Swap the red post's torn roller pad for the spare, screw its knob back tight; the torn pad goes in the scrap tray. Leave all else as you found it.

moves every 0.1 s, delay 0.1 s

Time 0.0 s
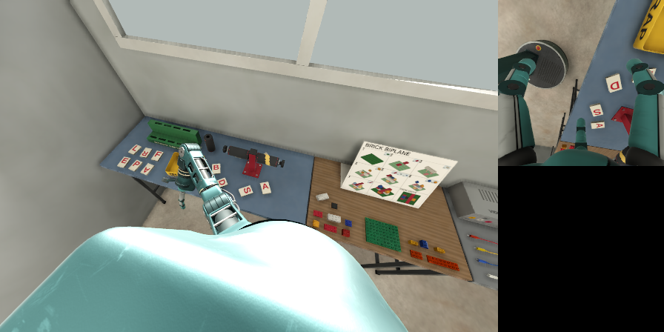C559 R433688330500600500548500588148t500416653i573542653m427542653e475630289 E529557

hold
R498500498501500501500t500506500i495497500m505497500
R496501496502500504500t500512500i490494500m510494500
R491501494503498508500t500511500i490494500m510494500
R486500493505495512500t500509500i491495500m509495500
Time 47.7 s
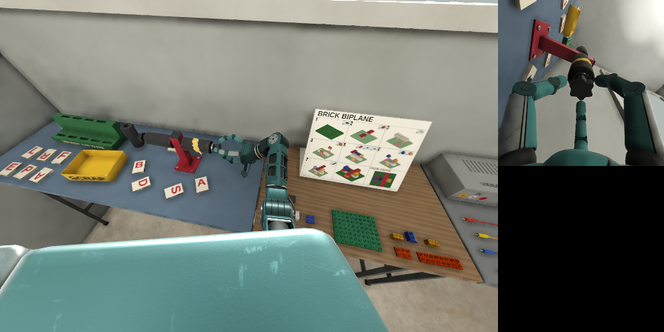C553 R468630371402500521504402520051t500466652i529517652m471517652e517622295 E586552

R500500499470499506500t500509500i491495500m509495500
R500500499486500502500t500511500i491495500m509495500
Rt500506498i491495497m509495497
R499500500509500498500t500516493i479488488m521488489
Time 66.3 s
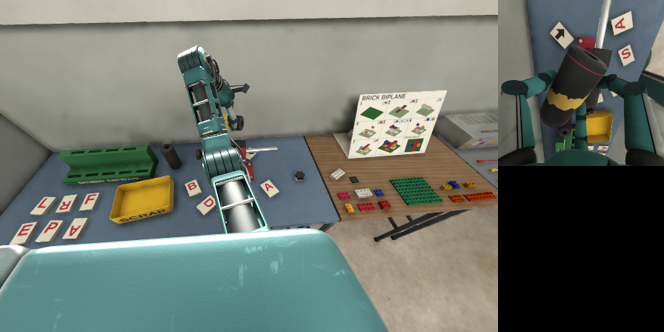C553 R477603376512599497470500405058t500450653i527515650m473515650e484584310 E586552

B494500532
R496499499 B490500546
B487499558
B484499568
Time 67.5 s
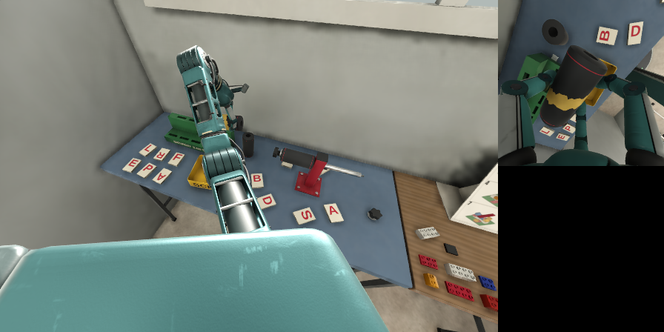C553 R476603375512599496470500405058t500450653i527515650m473515650e481584309 E586552

B496500519
R503499500
hold
hold
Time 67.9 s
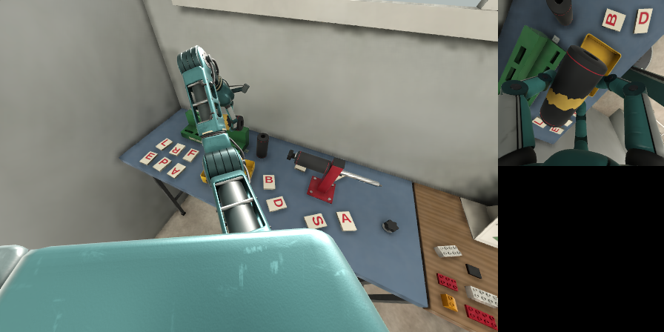C553 R477603376512599496470500405058t500450653i527515650m473515650e483584310 E586552

hold
hold
hold
R500504497500500501500
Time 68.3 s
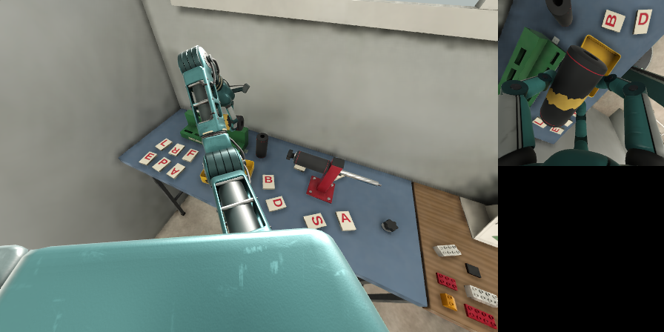C553 R477603376512599496470500405058t500450653i527515650m473515650e482584310 E586552

R500510494499500502500
R500520489498500503500
R499529485497499504500
R498541479496499505500
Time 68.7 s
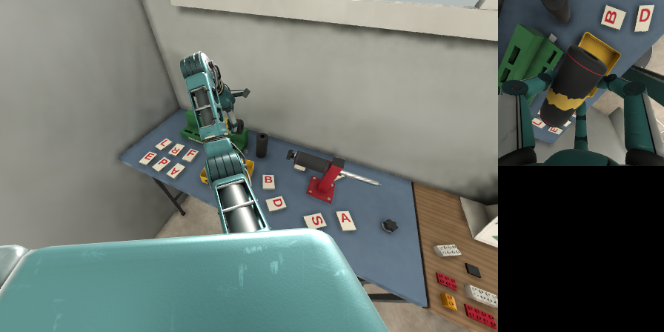C553 R476608373509599495470498405058t500450653i527515650m473515650e483589309 E586552

R498548476496499506500
R498551476496500506500
R498549477496500505500
R498542481497500503500
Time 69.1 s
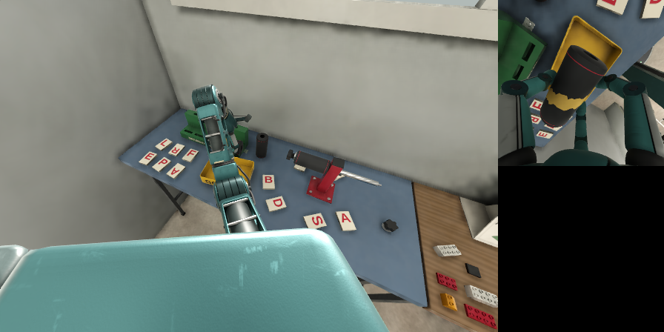C553 R475629363500599489471490405058t500450653i527515650m473515650e487610300 E586552

R498534486498500502500
R498525492
R499521497499500501500
R500524499
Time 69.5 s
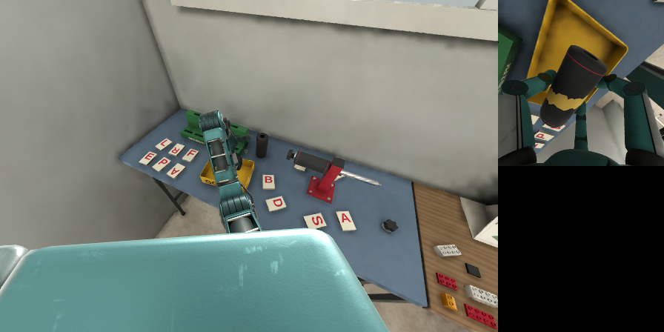C553 R475642358498599487472487405058t500450653i527515650m473515650e488617296 E586552

R501530500
R500528499
R500521500
R500514500
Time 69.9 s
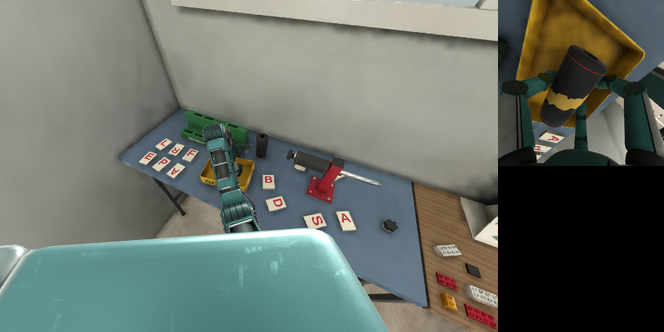C553 R475653358497599486472485405058t500450653i527515650m473515650e490622293 E586552

R500510500
R500506499
hold
hold
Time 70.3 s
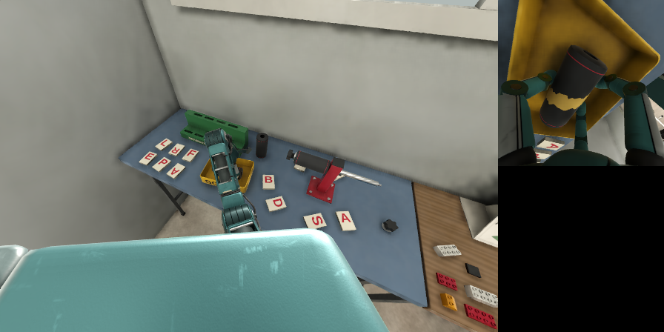C553 R474658358497599486472486405058t500450653i527515650m473515650e490624291 E586552

R500500500t500518497i499499499m502499499
R500499500t500510499i507504502m493504502
Rt500500499i517510502m483510502
Rt500496499i519511502m480511502
R500499500t500494499i517510500m482510500
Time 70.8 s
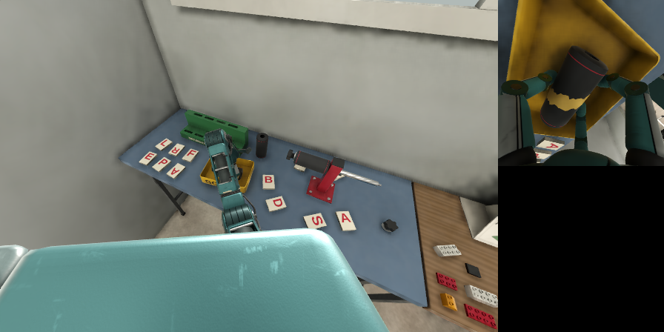C553 R475658358497599486472486405073t500451652i537521652m464521652e490624291 E586552

Rt500495500i509505500m491505500
Rt500498500i503502500m497502500
R500499500m501500500
R500494500i499499500
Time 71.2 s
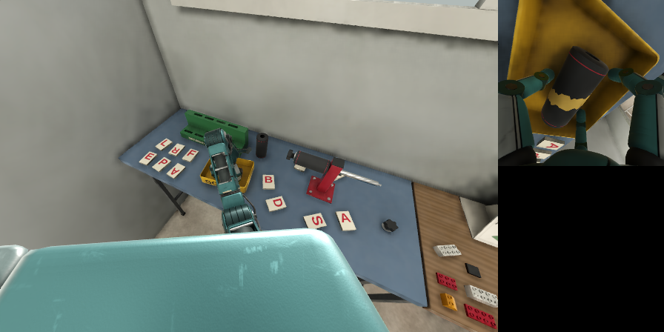C553 R475657358497599486472486405095t500445652i548528652m452528652e490623291 E586552

R500487500
R500478500
R500472500t500503500i498499500m503498500
R501474501501500500500t500505500i496497500m505497500
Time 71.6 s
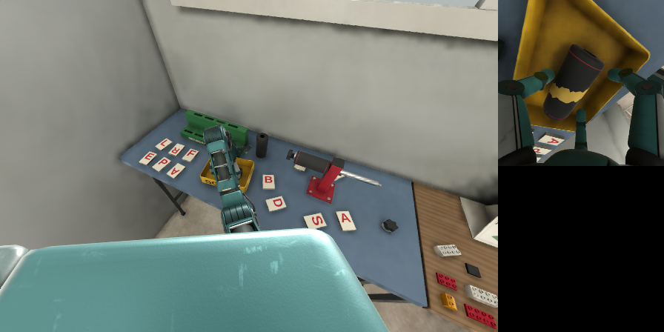C553 R475653358497599486472486405093t500445652i548528652m452527652e490622293 E586552

R504480503503500500500
R510480508505500501500t500505500i496497500m504497500
R518475515507501502500i495497500m505497500
R527471524509502503500t500514498i482490497m518490497
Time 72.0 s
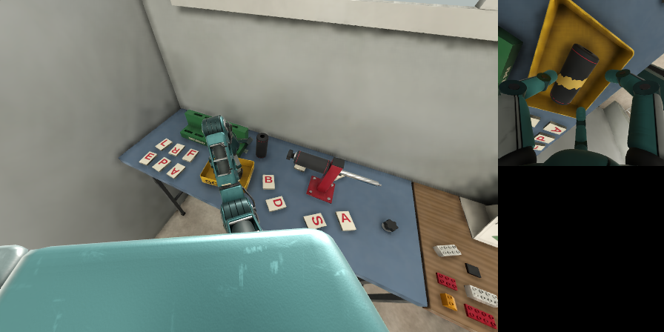C553 R476643360497599490472490405084t500450652i544525652m457525652e490619295 E586552

R534468530509502503500t500503500i496498500m504498500
R540469535509503502500t500498501i502501501m497502501
R543474537508504501500i508505501
R545482539507506501500
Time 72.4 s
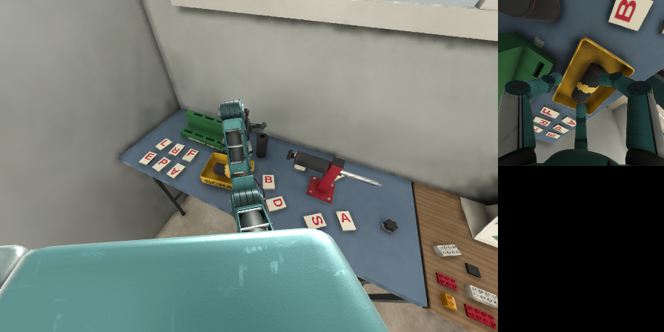C553 R489630372493600503469501405068t500456652i536521652m465520652e497613301 E586552

R545488539507506500500t500499500m498501500
R541495535505506500500
R534500529504506499500
R523503520503506499500
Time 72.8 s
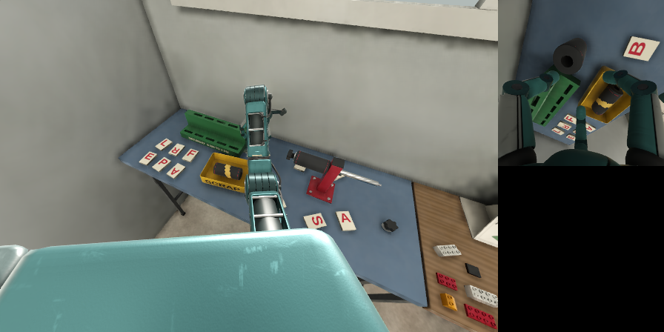C553 R507625388493599512462508408078t500452653i541524652m459523653e507603308 E586552

R513503512502504499500
R506502505
hold
hold
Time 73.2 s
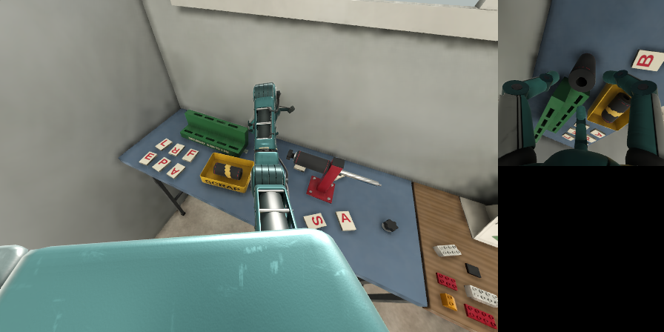C553 R515626394495599514456511411078t500452653i541524652m459524653e510599310 E586552

hold
hold
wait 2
R499500500
R498500500
